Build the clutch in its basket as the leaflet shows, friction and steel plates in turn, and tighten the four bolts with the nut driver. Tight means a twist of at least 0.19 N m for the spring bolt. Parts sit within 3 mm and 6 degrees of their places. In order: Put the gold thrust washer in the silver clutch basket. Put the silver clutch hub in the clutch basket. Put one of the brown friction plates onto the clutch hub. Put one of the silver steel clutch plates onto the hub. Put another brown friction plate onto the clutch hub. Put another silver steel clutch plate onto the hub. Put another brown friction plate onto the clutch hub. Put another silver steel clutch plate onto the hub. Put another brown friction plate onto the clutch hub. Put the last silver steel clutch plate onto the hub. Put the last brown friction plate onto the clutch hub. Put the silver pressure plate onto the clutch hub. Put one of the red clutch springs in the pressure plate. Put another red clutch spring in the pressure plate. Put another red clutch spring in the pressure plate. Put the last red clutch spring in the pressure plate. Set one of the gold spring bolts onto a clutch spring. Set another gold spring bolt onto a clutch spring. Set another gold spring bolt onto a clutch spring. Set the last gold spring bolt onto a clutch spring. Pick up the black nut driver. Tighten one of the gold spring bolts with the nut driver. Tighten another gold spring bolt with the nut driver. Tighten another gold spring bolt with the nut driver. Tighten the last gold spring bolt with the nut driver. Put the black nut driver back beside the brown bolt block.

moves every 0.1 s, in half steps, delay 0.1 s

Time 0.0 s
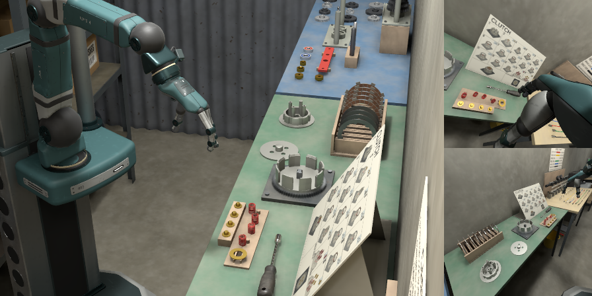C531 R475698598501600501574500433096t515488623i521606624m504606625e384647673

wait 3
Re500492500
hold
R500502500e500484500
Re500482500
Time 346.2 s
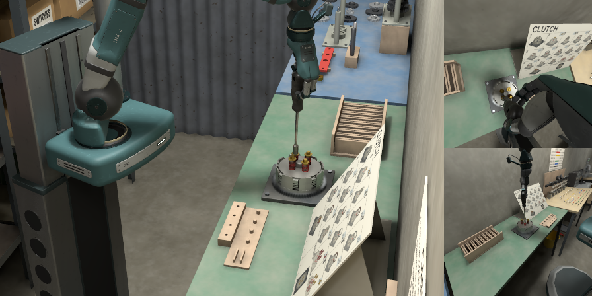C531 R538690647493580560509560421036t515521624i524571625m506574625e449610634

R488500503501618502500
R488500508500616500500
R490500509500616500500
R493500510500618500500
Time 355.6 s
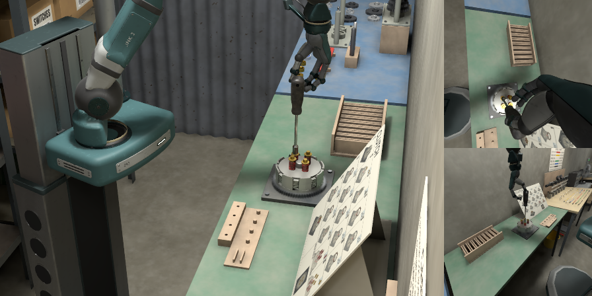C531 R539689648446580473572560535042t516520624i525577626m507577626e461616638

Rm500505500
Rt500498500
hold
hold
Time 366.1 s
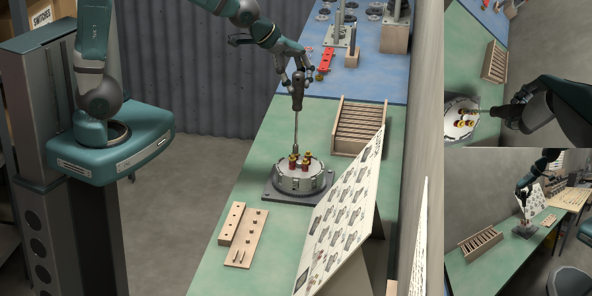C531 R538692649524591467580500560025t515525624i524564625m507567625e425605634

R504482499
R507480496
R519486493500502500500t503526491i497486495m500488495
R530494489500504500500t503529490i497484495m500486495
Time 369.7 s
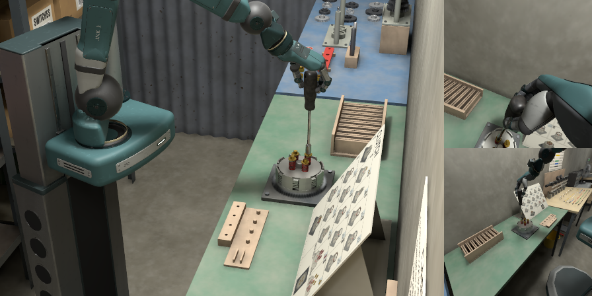C531 R546691646522589539588500452027t515523624i524563626m506567625e429605633

R490510493549544467500
R493510496531526477500
R499508498512510490500m500498500
R502508499
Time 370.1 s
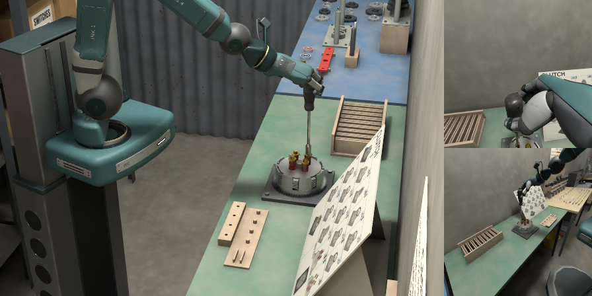C531 R545692645545573552576500435027t515523624i524563625m506567625e427605633

R500508500
R500506500i500498500
hold
hold
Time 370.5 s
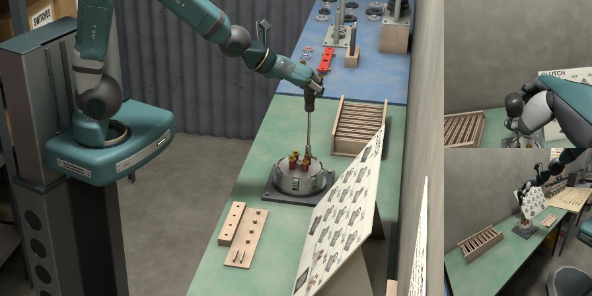C531 R545692645545573552576500435027t516523624i524564626m506568625e427605633

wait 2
R500502500t500502500i500499500m500499500
R500500500499498502500t501500500i500500499m500499500
R501496502491494507500t500498500i500502500m500502500
R503492503479484514500t500496500i500505500m500504500
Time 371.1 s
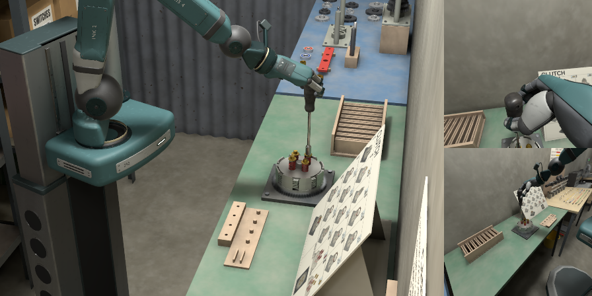C531 R545692645544573552576500435028t516523624i524564626m506568625e427605633

R510486505457462531500t499490500i501517500m500511500
R514482506440440546500t499489500i500517500m500512500
R515482508436424554500t499494500i499511499
R513486509443414554500t500498500
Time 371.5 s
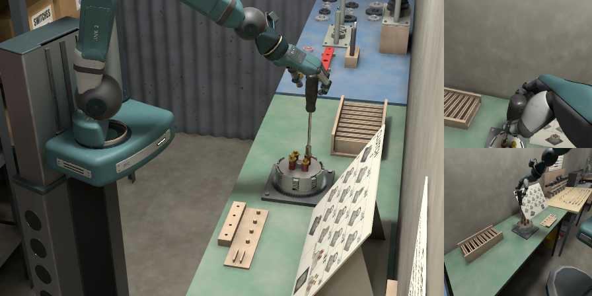C531 R546690645509595531593503463052t515513624i525580626m506579625e435606633

R511490509450410552500
R510494512459404553500
R508496512467402553500
R505498511475398551500
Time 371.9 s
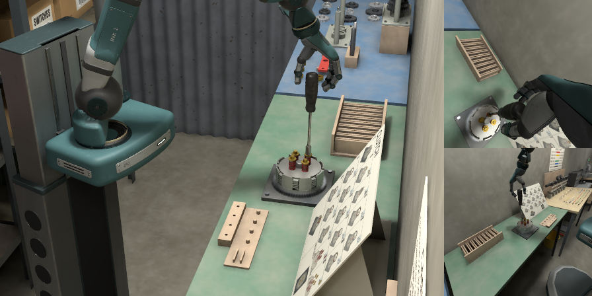C531 R547688645470595493594531513054t515512624i524581625m506582625e450610635

R499498511482396540500
R494498508490392530500
R490498507494388516500
R489500505497386505500
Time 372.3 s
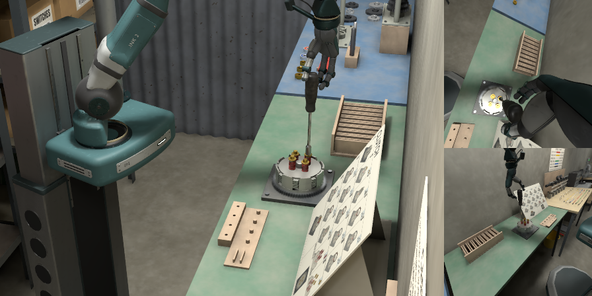C531 R547687646469580449542560568054t515512624i524581625m506582625e466619640

R486500502500384500500
R485500500500384500500
R489500497501386502500
R490502495501384502500
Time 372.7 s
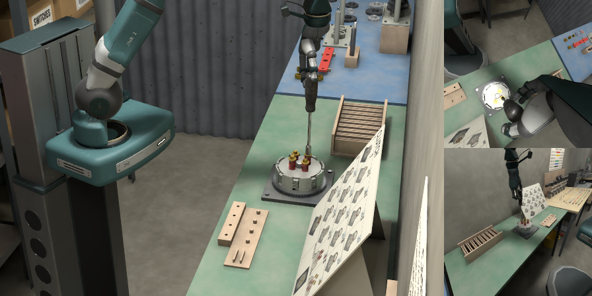C531 R546687646511580441485560578054t515512624i524581625m506582625e461616640

R489504491500384500500
R491504490500384500500
R493504490500384500500
R497504488500392500500
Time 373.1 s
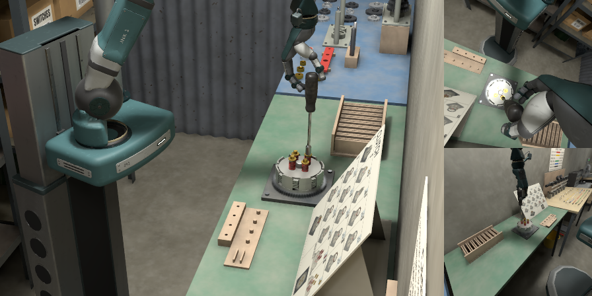C531 R545688646554580474428560534054t515512624i524581625m506582625e453612638

R498502492500430500500
hold
hold
hold
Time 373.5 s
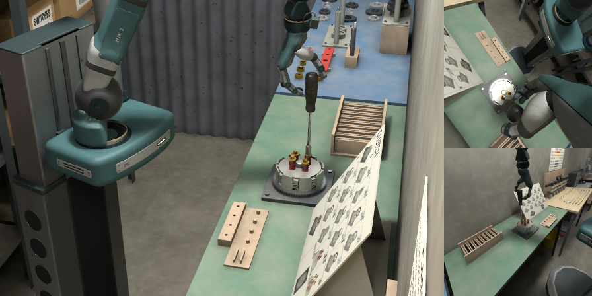C531 R545688645560580498420560502054t515512624i524581625m506582625e451611637

Rt500506500i500495500m500495500
hold
Ri500495500m500495500
Rt500504500i500495500m500495500
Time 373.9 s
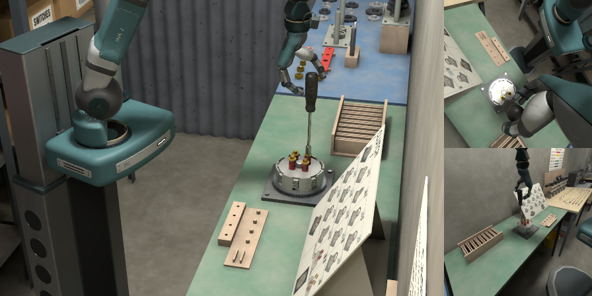C531 R545688645560580498420560502047t515516624i524578625m506578625e451611637

Rt500504500m500495500
Rt500504500i500496500m500495500
Rt500504500i500496500m500495500
Rt500499500i500496500m500499500
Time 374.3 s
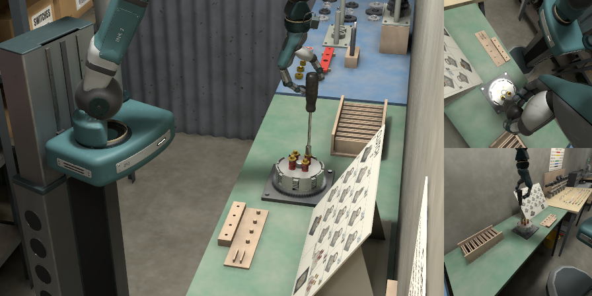C531 R545688645560580498420560502037t516520625i524572625m506572626e451611637

Ri500496501
Ri500499500
Rt500506499m500497499
Rt500512498i500498499m500495498
R500500500500508500500t501514498i499496499m500493498
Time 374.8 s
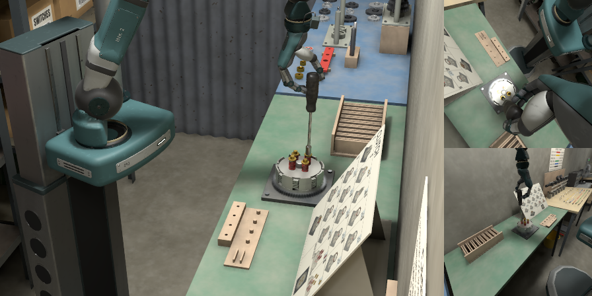C531 R545688645560580498420560502035t515520624i524570625m506572626e451611637

R501500504500546500500t501511498i499495499
R505500509500590500500m500491498
R508502512499612498500
R510502512499618498500
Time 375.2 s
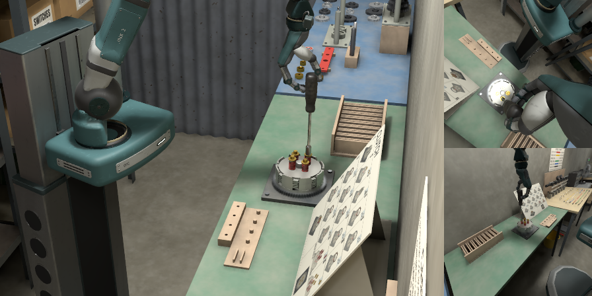C531 R545688645556580479425559528032t516524624i524570625m506572626e453612638

R510500507499618498500
R514502504499618498500
R515502502499618498500
R514502498499618498500
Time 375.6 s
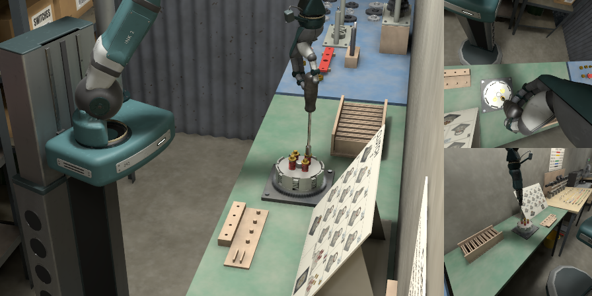C531 R546688646521580444471560574033t516523624i524570625m506572626e460616640

R513502494499618498500
R510500493499618498500
R510500491500618500500
R507502488500618500500
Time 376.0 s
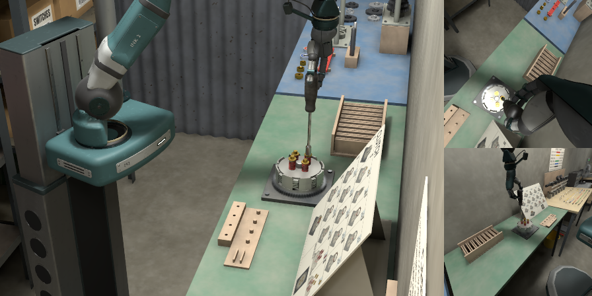C531 R547688646472580447537560571033t516523624i524570625m506572626e466620640

R506502486500618500500
R502500485500618500500
R500502485501620502500
R496502487501620502500
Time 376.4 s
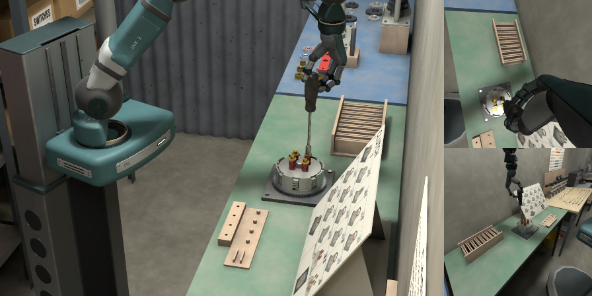C531 R547689645441580493580560510032t516523624i524570625m506572626e467620636

R494500485501618502500
R490500488501618502500
R489502491501618502500
R488502493501618502500
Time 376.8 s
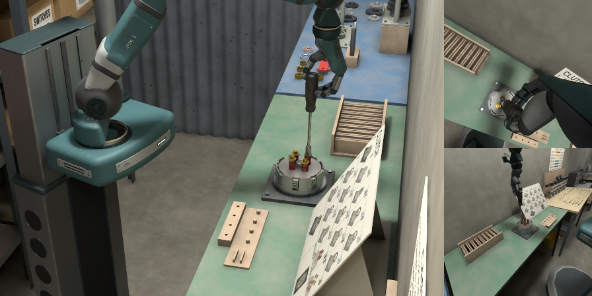C531 R547689645452580535565560453032t516523624i524569625m506572626e463617634

R486502496501618502500
R485500498501618502500
R485500500501618502500
R487502504501618502500
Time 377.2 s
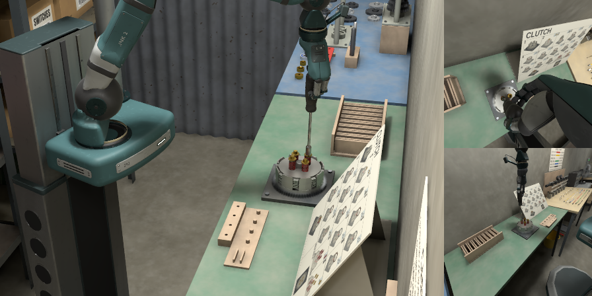C531 R546689644495580560507560420033t516523624i524569625m506572626e456613634

R488502508501618502500t499510499
R488500510500618500500
R491500513500618500500
R495502512500610500500
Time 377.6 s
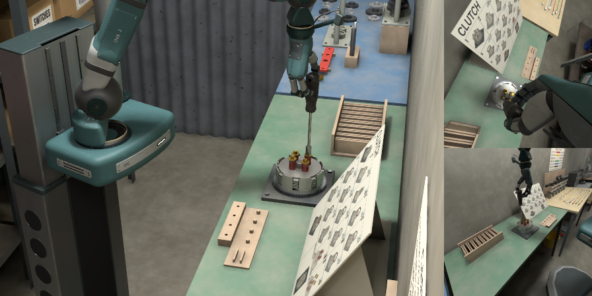C531 R546689644542580543445560442033t515522624i524569625m506572626e450611635

R498502509500570500500
hold
hold
R502502499499500498500
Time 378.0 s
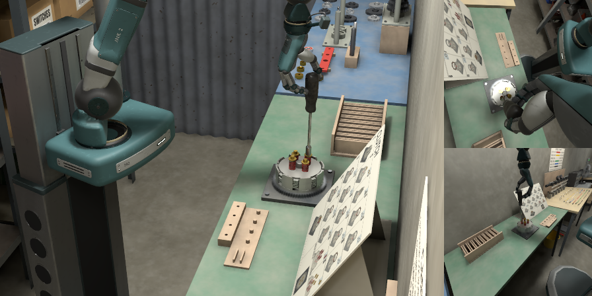C531 R545689645557580517423559478033t515523624i524569625m506572626e450611636

hold
hold
R502500499t501508498i500497499m500494498
R502498499499496498500t500503500i500499500m500498500
R502496499499484498500t500499500i500501500m500501500
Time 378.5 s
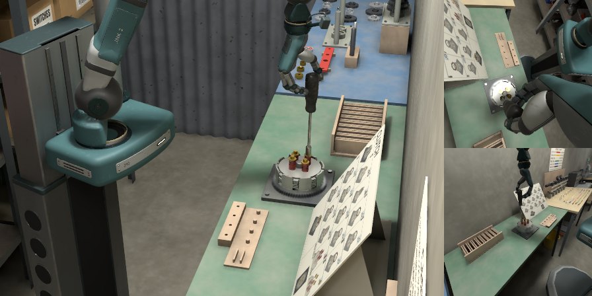C531 R545689645557581516423559478033t515523624i524570625m506572626e450611636

R501496498501466498500t500496500i500503500m500503500
R504496493501432498500t500495500i500505500m500505500
R505494490501402498500t500489500i500511500m500509500
R509496489500388500500t500492500i500509500m500507499
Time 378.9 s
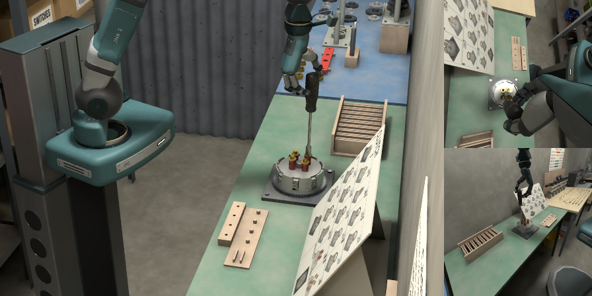C531 R546688645548580536436560453042t515518624i524574625m506576626e450611636

R510500491500386500500t500496500i500505500m500504499
R513502494500386500500
R512500499500384500500
R511500501500384500500
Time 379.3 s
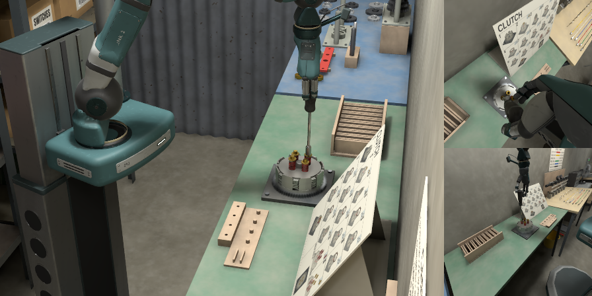C531 R546688644499580560499560420054t515512624i524581625m506582625e456613634

R511500503499384498500
R512500505499386498500
R509500508500386500500
R507500510500384500500
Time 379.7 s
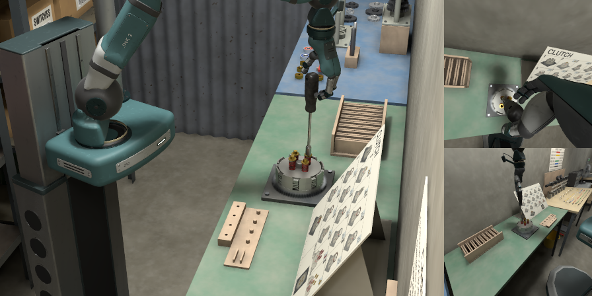C531 R547688644460580545553560440054t515512624i524581625m506582625e461616634

R505500511500384500500
R503500512500386500500
R501500512500386500500
R498500513500384500500
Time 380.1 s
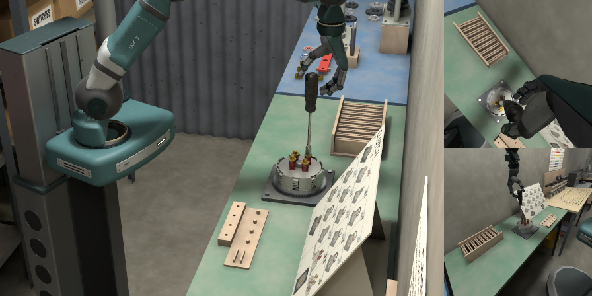C531 R547688645440580500580560499054t515512624i524581625m506582625e467620635

R495500512500386500500
R493500510500386500500
R490500507500386500500
R489500505500386500500
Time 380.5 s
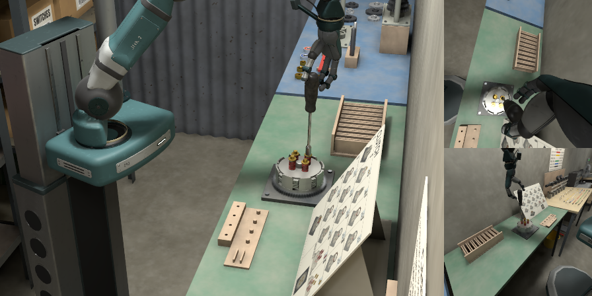C531 R547688646459580456554560559054t515512624i524581625m506582625e468621638

R488500503500386500500
R488498501500384500500
R485498500500384500500
R487500498500386500500
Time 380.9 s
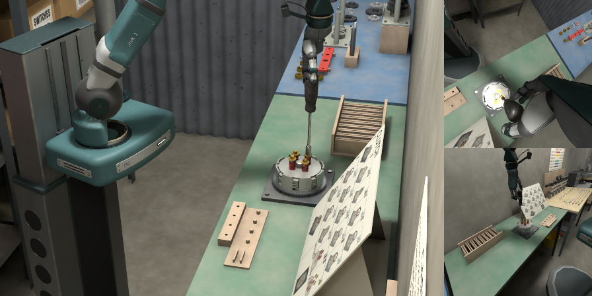C531 R546688646506580440493560580054t515512624i524581625m506582625e463618640

R488502495501386502500
R491502492501386502500
R493504490500386500500
R492504488500386500500
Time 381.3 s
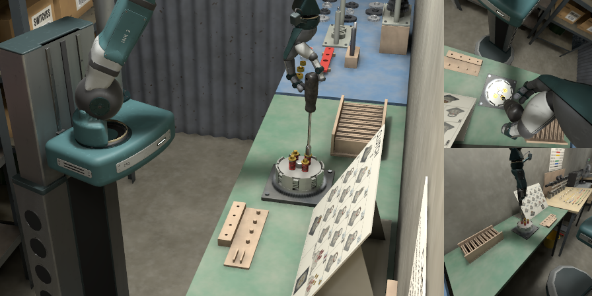C531 R546688646548580464436560548054t515512624i524581625m506582625e456614639

R495504489500392500500
R498502494501430502500
hold
R502500499500496500500
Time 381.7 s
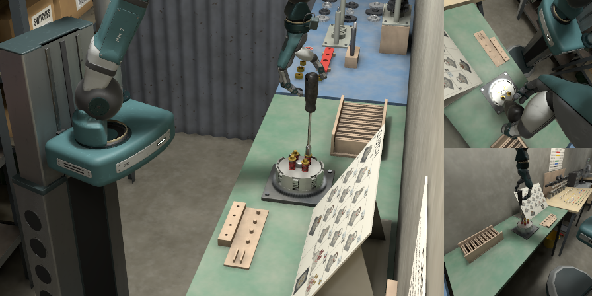C531 R545689645560580498420560502054t515512624i524581625m506582625e451611637

hold
hold
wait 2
Rt500506500i500495500m500495500
hold
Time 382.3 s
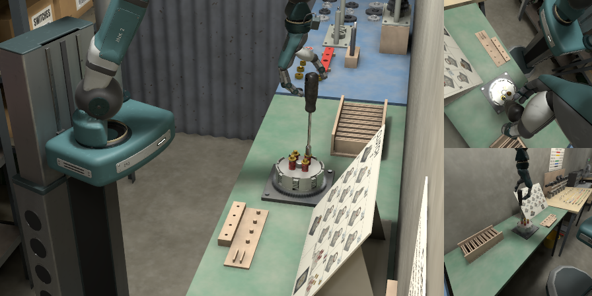C531 R546689645560580498420560502054t515512624i524581625m506582625e451611637

Rt500506500i500495500m500495500
Rt500505500i500495500m500495500
Ri500495500m500496500
Rt500504500i500495500m500496500
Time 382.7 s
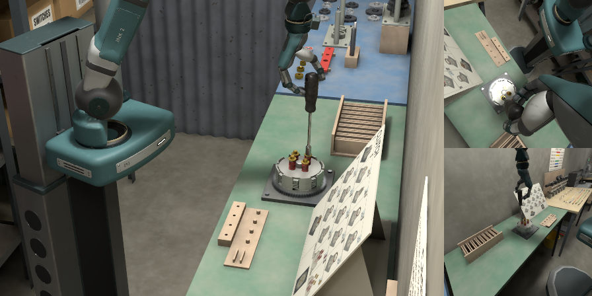C531 R546689645560580498420560502041t515519625i524575625m506576625e451611637

Rt500499500i500495500m500501500
Ri500495500
Rt501504499i500499499m500498499
Rt501510498i499498499m500495499
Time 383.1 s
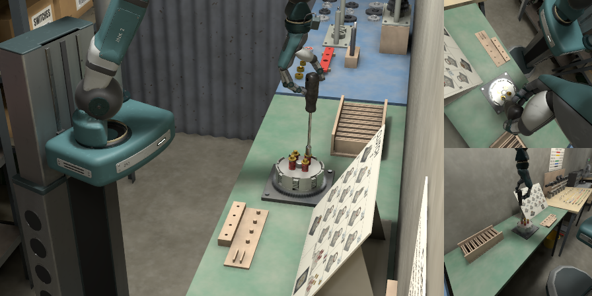C531 R545689645560580498420560502039t515518625i524570626m506576625e451611637

Rm500496499
Rt500506500
R501500502500526500500t500505499m500496499
R502500508500570500500t500506499i500496499m500495499
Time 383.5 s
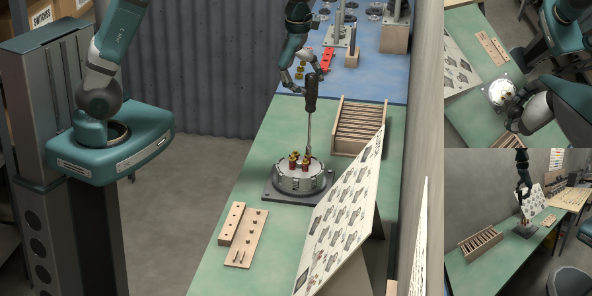C531 R545689645560580498420560502036t515522624i524571625m506575625e451611637

R506500513499604498500t500507499
R508500512499616498500t501507499i500495499m500494499
R509502508499618498500t501508499
R510502505499618498500t501510498i499495499m500493498
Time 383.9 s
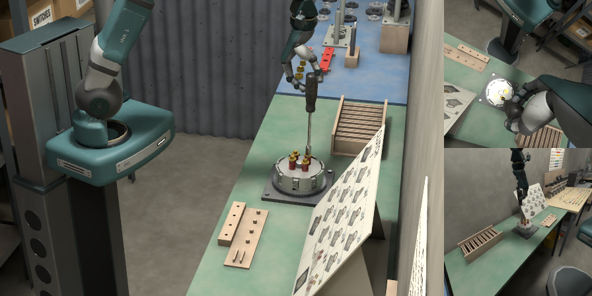C531 R546689646542580458443560556035t515522624i524571625m506575625e457614640

R512500505499618498500
R513500501499618498500
R513502496500618500500i499495499m500492498
R513502494500618500500
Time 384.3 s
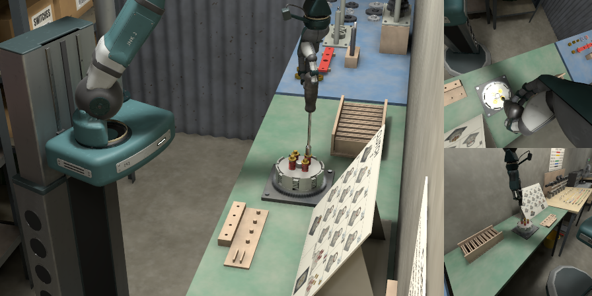C531 R546689646503580440496560580035t515523624i524571625m507575625e463618640

R512500492499618498500
R509500489500620500500
R506500486500620500500
R504502486500618500500
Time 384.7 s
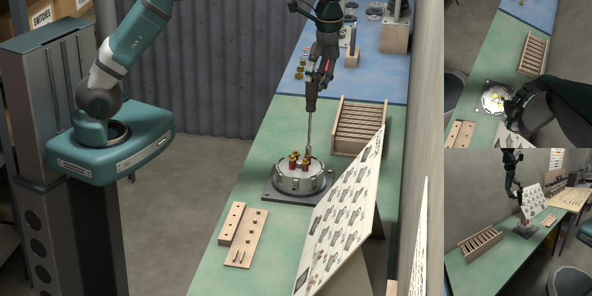C531 R547689646456580459558560555034t515523624i524571625m507575625e468621639

R501500487500616500500
R498500486500618500500
R496500487501618502500
R492500488501616502500
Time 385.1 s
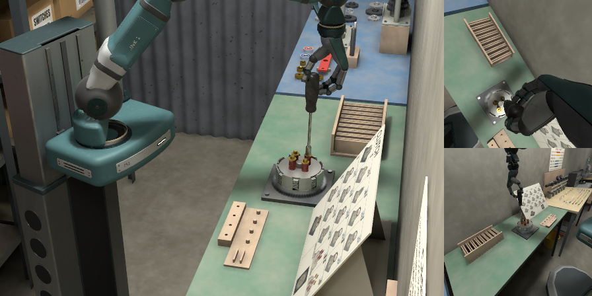C531 R547689645441580506580560492034t515523624i524570625m507575625e467620635

R491502490501618502500
R489500491501618502500
R488500493501618502500
R487502498501618502500
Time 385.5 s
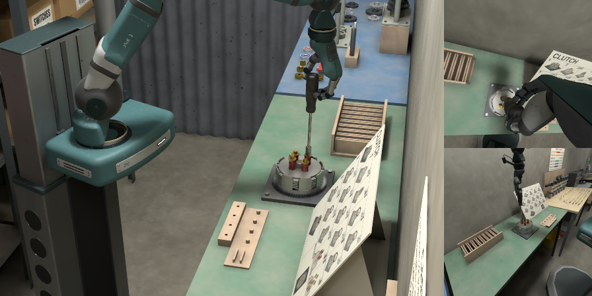C531 R547689644470580552540560431034t515523624i524570625m507575625e459615633

R485500500501618502500
R487500504501618502500
R490500507500618500500
R490500509500618500500
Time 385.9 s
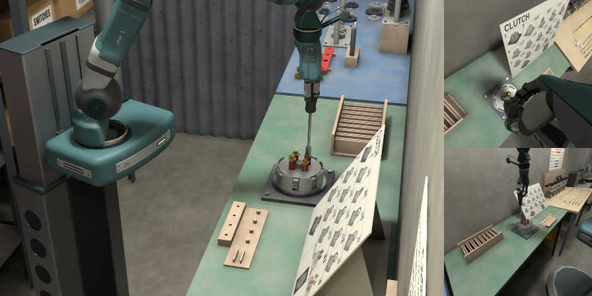C531 R546689644520580557473560425034t515523624i524570625m507575625e452611634

R491500511500616500500
R494502514500616500500
R497500511500592500500
R500500506500548500500
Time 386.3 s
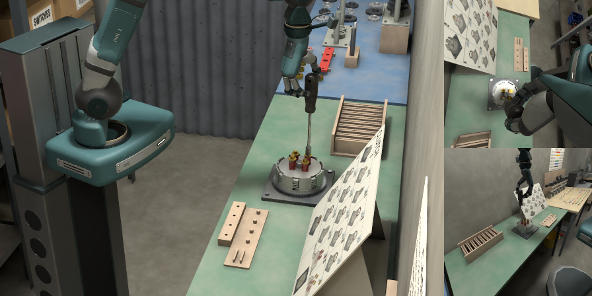C531 R545689645555580523426560469034t515523624i524570625m507575625e450611636

hold
hold
hold
Rt501504500i500497500m500496500
